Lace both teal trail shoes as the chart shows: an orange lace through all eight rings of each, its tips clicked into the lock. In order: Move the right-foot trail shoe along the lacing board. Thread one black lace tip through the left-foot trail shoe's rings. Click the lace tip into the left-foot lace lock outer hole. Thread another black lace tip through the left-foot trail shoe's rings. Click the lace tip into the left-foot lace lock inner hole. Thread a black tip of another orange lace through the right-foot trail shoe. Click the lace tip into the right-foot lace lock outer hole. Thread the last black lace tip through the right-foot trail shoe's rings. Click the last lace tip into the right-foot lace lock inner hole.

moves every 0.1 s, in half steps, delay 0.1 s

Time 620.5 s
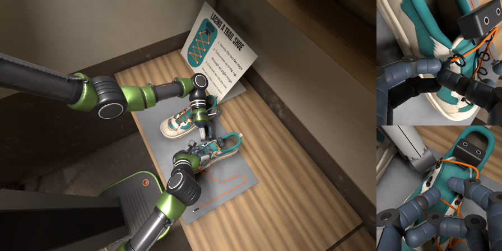C565 R515668301558562553579473445000t500493644i512517646m488479597e441622196 L521676314530576442476447419000t500506629i512493631m488496629e439609323

hold
R499498498 L497498499504502494500t500494496i500507496m500503498
R503498496 L497500504512504483500
R505496496 L495502507519508471500
R506496495500502500500 L494502512523510465500m500503499
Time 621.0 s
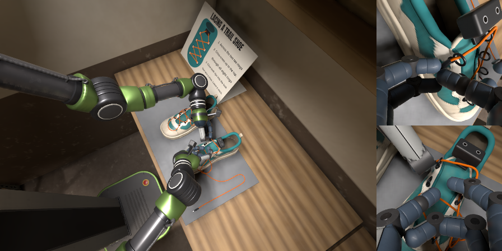C565 R515668301558562553579473445000t500493644i512517646m488479597e441622196 L521676315532576443473450418000t500506629i512493631m488497628e437610322

R506496495 L494502512526510465500
R506496495 L494502512530506470500
R506496495500500500500 L494500512535498476500
R506496495 L493498512538490482500
R506496495 L490496511539482488500
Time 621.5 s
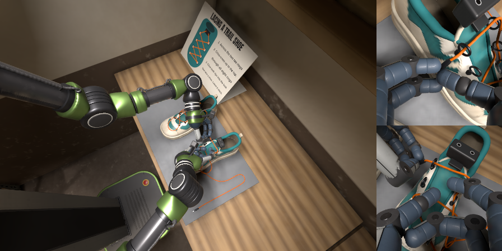C565 R517667300558562552579473444000t500493644i512517646m488479597e441622196 L521677318547577457460475412000t500506628i512493631m488497629e428615318

R506494495 L490494511540478490500
R506494495 L488492512538476491500
R506496495 L490490511540478490500
R506496495 L490488511540480487500
R506496495 L491488509541482485500t500494497i500508495
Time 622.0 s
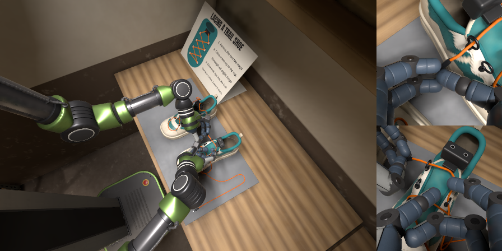C565 R518667299558562553579473445000t500493644i512517646m488479597e441622197 L519676321557581487473504404000t500506628i512493631m488497629e414620309

R506496495 L489486510541484483500
R506496495 L489486510541486483500
R506496495 L490484511542486482500
R506496495 L490484511542488482500
R506496495 L489482510542488482500
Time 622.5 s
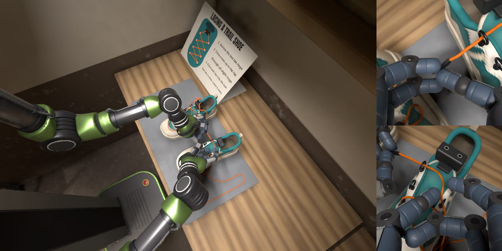C565 R520666299558562552579473444000t500493644i512517646m488479597e442622197 L518673325566573518486536408000t500505629i512493631m488497629e402622302

R506496495 L489480510542490482500
R506496495 L491478509542492482500
R506496495 L492474511544494481500
R507494497501500502500 L489472510544496481500
R508490503503498505500 L489470510544496481500
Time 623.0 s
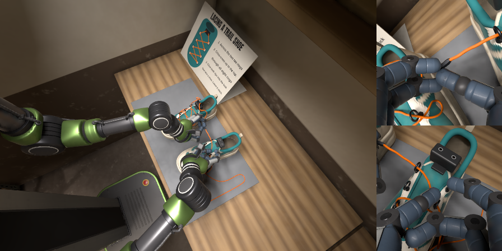C565 R522665298558562553579473445000t500493644i512517646m488479597e442622198 L516669328572554543499564423000t500505629i512493631m488497629e392622299

R509482514506494513500 L489470510542498482500
R510470531513488523500 L490470511541498480500
R512458543517484530500 L490468511541500478500
R513454549519480535500 L489468514539502479500
R514452551519478535500 L487464515536504478500
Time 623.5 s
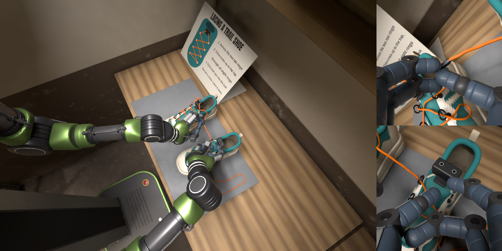C565 R524661302548565559584486448000t500493644i512517646m488479597e447622203 L515662330577527558510584446000t500505629i512493631m488497629e384622299

R513454549519474535500 L485460519534506479500
R510456548520472533500 L482458522533506480500i500509494
R507456548520472533500 L483456524531504481500
R501456548517472532500 L480458527527504483500
R491454551517470532500 L480460532521504483500
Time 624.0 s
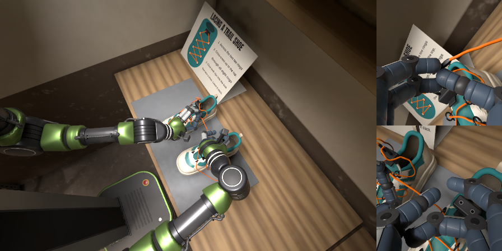C565 R526651314516563576592517466000t500493644i512517646m488479597e465619216 L512652335582498558523593470000t500505629i512493631m488497629e377620298

R479456552516470532500 L475464536516504483500
R471462554516470532500 L474466539512504483500
R465468552511470532500 L474466539512504483500
R460476550509470533500 L475466541511504486500
R456484548506472535500 L475466541513504485500
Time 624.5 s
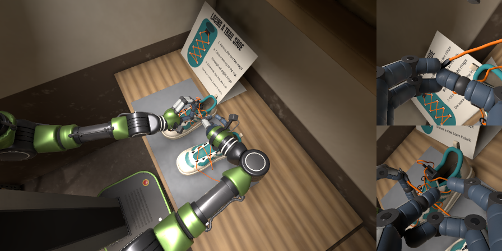C565 R520643326484555582590542490000t500493644i512517646m488479597e478613226 L507644343582482554533592479000t500505629i512493631m488497629e374619293

R453490545504474536500 L477466540511504486500
R453492545502476537500 L478470533511504486500
R454494542499478540500 L485480520
R461494534497482535500
R474496519
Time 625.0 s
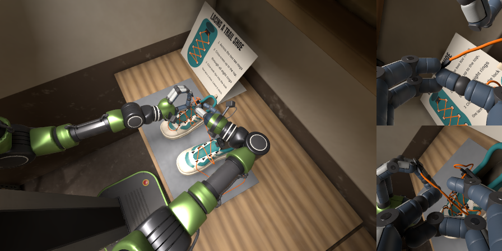C565 R510641336455544578575565506000t500493644i512517646m488479597e487604239 L503638350582472550541590485000t500505629i512493631m488497629e373619290

R488496508500496509500
hold
hold
hold
R494496501496506487500
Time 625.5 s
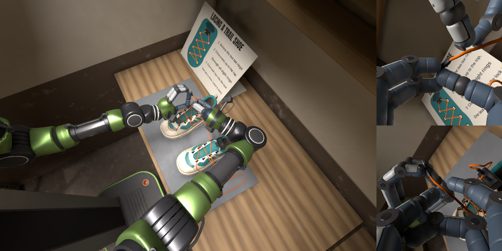C565 R508640338450542576571570508000t500493644i512517646m488479597e488603240 L503638350582471550541590485000t500505629i512493631m488497629e373619290

R487492506491512476500
R480488510487518468500
R478486510485522469500
R477486511484526472500
R479488512484528477500 Lt500495498i500510493
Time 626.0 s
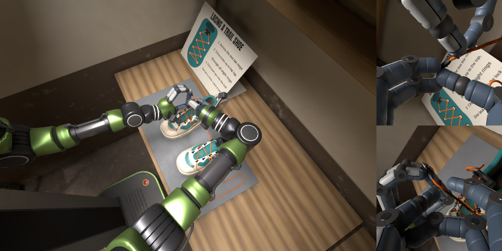C565 R506639339464553576581559497000t500493644i512517646m488479597e479609235 L503638350582471550541590485000t500505629i512493631m488497629e373619290

R486496511490522483500
R491504509
R498508505498506496500
R504506503
hold
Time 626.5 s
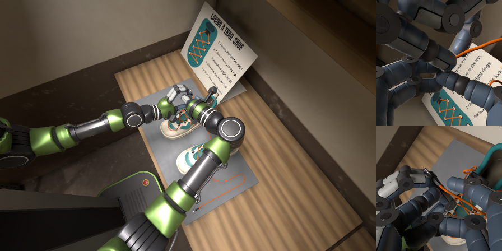C565 R503639342481563576586548482000t500493644i512517646m488479597e472614231 L503638350582471550541590485000t500505629i512493631m488497629e374619290

hold
hold
hold
Ri500496500
hold
hold
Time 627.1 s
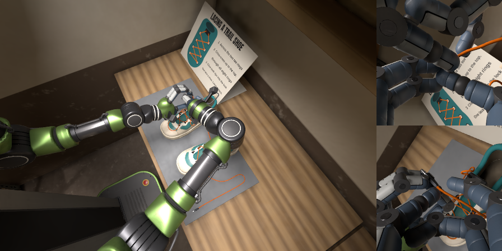C565 R504639342482563576586548481000t500493644i512516646m488479597e472613232 L503638350582471550541590485000t500505629i512493631m488497629e374619290

Rt500500501i500496500
Ri500496499
Ri500495499
Ri500495499
Ri500495499
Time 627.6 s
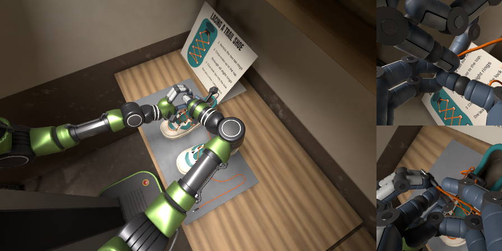C565 R504639342482563576586548481000t500493645i512511646m488479597e472613231 L503638350582471550541590485000t500505629i512493631m488497629e374619290

Ri500495499
hold
hold
Lt500496498i500509494
Lt500498499i500504497m500501499
Lt500501500i500499500m500499500
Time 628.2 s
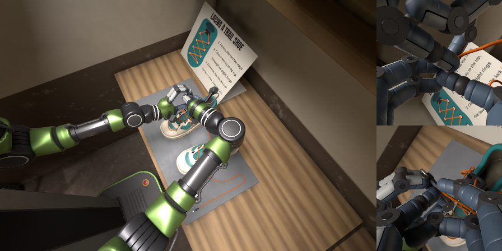C565 R504639342482563576586548481000t500493645i512506645m488479597e472613231 L503638350582471550541590485000t500505629i512493631m488497629e374619290

Lt500502500i500498500m500498500
Lt500504500i500496500m500497500
Lt500506500i500495500m500495500
Lt500509500i500493500m500491501
Lm500491501
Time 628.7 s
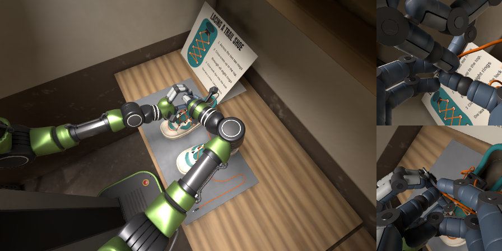C565 R504639342482563576586548481000t500492645i512506645m488479597e472613232 L503638350582471550541590485000t500509629i512490631m488494629e374619290

hold
Lm500497501
hold
hold
hold
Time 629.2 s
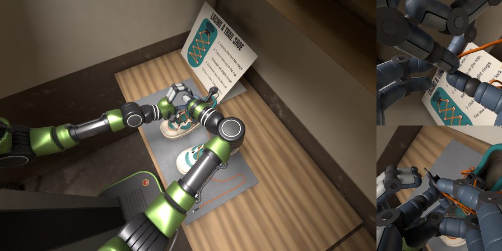C565 R504639342482563576586548481000t500492645i512506645m488479597e472613232 L503638350582471550541590485014t500516629i512484631m488485631e374619290

hold
hold
L490500498
L482500495
L472502498
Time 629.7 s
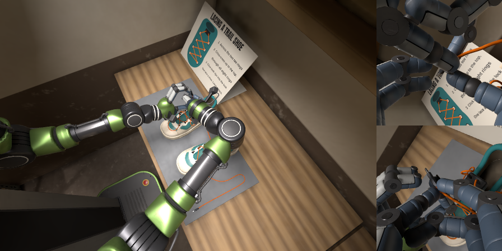C565 R504639342482563576586548481000t500492645i512506645m488479597e472613232 L503638350582471550541590485014t500516629i512484631m488485631e373619290

L470500501
L476500505
L486498502
hold
hold
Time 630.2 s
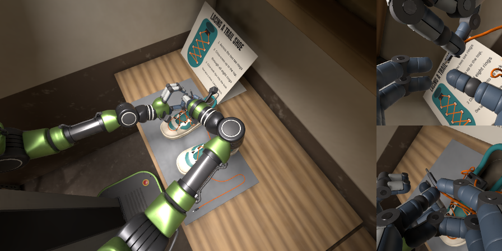C565 R504639342482563576586548481000t500492645i512506645m488479597e472613232 L498639351582472550541590485014t500516629i512484631m488485631e370618287

hold
hold
hold
hold
hold
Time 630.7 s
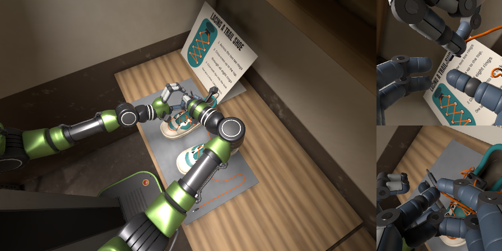C565 R504639342482563576586548481000t500492645i512506645m488479597e472613232 L498639351582471550541590485014t500516629i512484631m488485631e370618287

R505504491502498486500 L502498495488500499500
R511510481505496469500 L506496490474500497500
R516516474506494457500 L510496489465502497500
R517518472506492453500 L511496486462502496500
R520518473504492454500 L510496489463502498500
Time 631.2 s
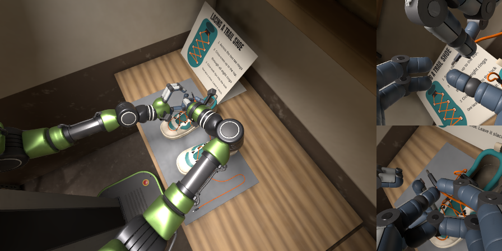C565 R506641340489563577592536483000t500492645i512506645m488479597e471615230 L499638350581476553542587475014t500516629i512484631m488485631e370618287

R520516473504490454500 L510494489463502498500
R520516473504490454500 L510494489462502499500
R520518473502488454500 L512494488462502499500
R520518473502488454500 L512494488462502500500
R520518473501486455500 L512494488462502500500
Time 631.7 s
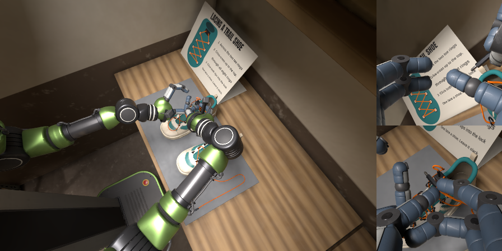C565 R511645334506561579600500492000t500492645i512506645m488479597e467617225 L502638348582492557543574449014t500516629i512484631m488485631e371618288

R519516475499486456500 L510494489462500500500
R520514477498484454500 L510494489463500502500
R517516481496484455500 L512494488463500502500
R516516483496482455500 L512494488464500504500
R514516487495480458500 L512494488464500504500
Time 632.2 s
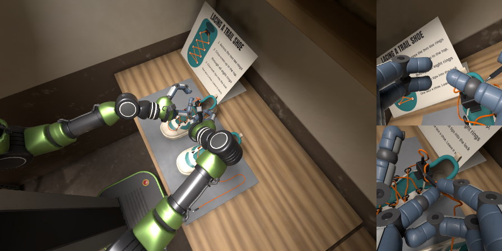C565 R516649329517557580594467503000t500492645i512506645m488479597e465618222 L504637345582509557542558430014t500516629i512484631m488485631e373619289

R513514489495480458500 L512494488462498505500
R513514489493478459500 L512494488462498505500
R513512489493478459500 L512492488463498507500
R513510489492478460500 L512494488463500507500
R511508490492478460500 L513494489464500508500
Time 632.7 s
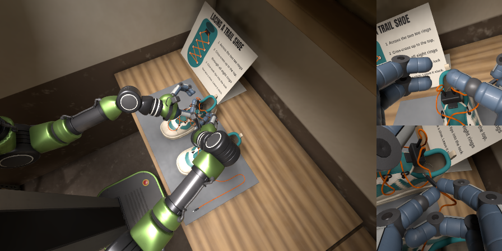C565 R519652327521555581580443518000t500492645i512506645m488479597e464618221 L507637343581525553541540418014t500516629i512484631m488485631e376620291

R512506488492476460500 L513494489464498508500
R512502488492476460500 L513492489465498510500
R512500488490476460500 L513494489464498513500
R510496489491476462500 L513494489464498513500
R510492489488476461500 L513494489465498515500
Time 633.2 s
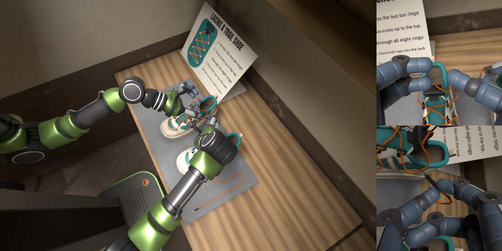C565 R522654325523553582556424534000t500492645i512506645m488479597e463619221 L510636341578544545540520411014t500516629i512484631m488485631e383621293

R511490486488474461500 L514494487465498515500
R509488487488474461500 L514492489468498516500
R509486487489474463500 L514494489467498518500
R507486488487476464500 L513494489467500520500
R509486487484476463500 L513494489467500520500
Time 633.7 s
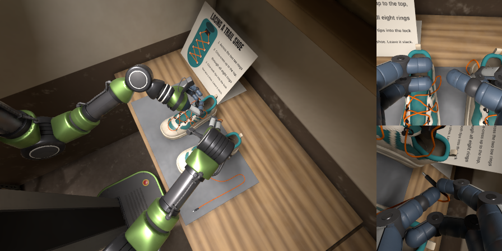C565 R525651323522554582522416549000t500492645i512506645m488479597e461619220 L513636338570564531541500409014t500516629i512484631m488485631e394622299

R509486487483474464500 L513494489470500521500
R507486488483474464500 L514494489470498521500
R507486488481474465500 L514494489472500525500
R506486490481474465500 L515494490472500525500
R508488489477474467500 L515494490473500526500
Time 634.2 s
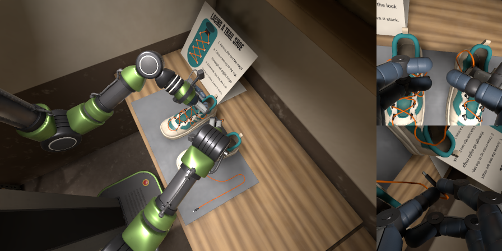C565 R527649320521558579489421561000t500492645i512506645m488479597e460619220 L516635336558580515542486410014t500516629i512484631m488485631e406622305

R508488489478476468500 L514494491474500528500
R507488488476476469500 L513494489476500529500
R506490488475476470500 L513494489476500529500
R506492490472476469500 L513496489479500530500
R506494488473476471500 L514496491479500530500
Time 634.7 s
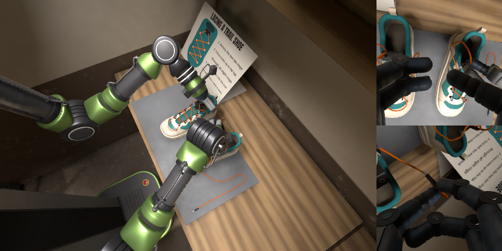C565 R529647318521566572460439568000t500492645i512506645m488479597e460619222 L519635334540592499546479414014t500516629i512484631m488485631e419619312

R507496483477480476500 L512496492480502532500
R510500475482486482500 L512496492480502532500
R515506466489492490500 L512496492481502534500
R517512461 L512496492483500533500
R514518464 L512496492483500535500
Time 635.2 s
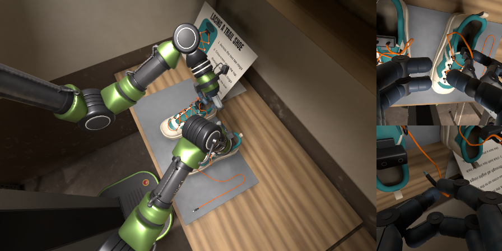C565 R531647313523573564444456570000t500492645i512506645m488479597e460619221 L521635332518597484551477417014t500516629i512484631m488485631e432614319

R508522474 L510496493484502532500
R502518486 L506496495489502523500
hold
hold
hold
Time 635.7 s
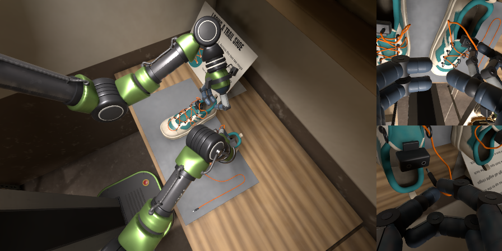C565 R533651309523573564444456570000t500492645i512506645m488479597e459620219 L523634331500597476554480418014t500516629i512484631m488485631e439609322

L496498497
R499498498
hold
hold
hold
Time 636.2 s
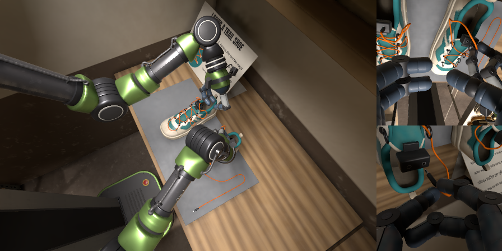C565 R533651309523573564444456570000t500492645i512506645m488479597e459620219 L523634331500597476554480418014t500516629i512484631m488485631e439609322

hold
hold
hold
hold
hold
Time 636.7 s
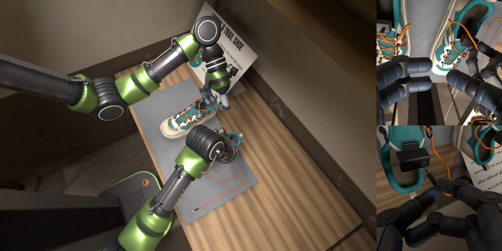C565 R533651309523573564444456570000t500492645i512506645m488479597e459620219 L522634331500597476554480418014t500516629i512484631m488485631e439609322

hold
R497502499
R496504497501500502500
R495506498500500504500
R494506496501500506500
